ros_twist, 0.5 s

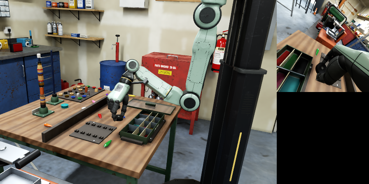R 460 20 86, 1 -1 -100, 57 82 0, 24, tips 19 27 148, 19 87 150, 8 54 76, -14 52 68. Base. Camera 408 1052 562, -4 -95 -32, -100 2 5

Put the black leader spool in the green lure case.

twist: {linear: {x: -0.103, y: 0.069, z: -0.056}, angular: {x: -0.01, y: -0.01, z: 0.20}}
gripper: {position: 0.009}
thumb: {thumb_x: 0.000, thumb_y: 0.000, thumb_z: 0.000}
index: {index_x: 0.000, index_y: 0.000, index_z: 0.000}
middle: {middle_x: 0.000, middle_y: 0.000, middle_z: 0.000}
ring: {ring_x: 0.000, ring_y: 0.000, ring_z: 0.000}
cmd_vel: {linear: {x: 0.000, y: 0.000}, angular: {z: 0.000}}
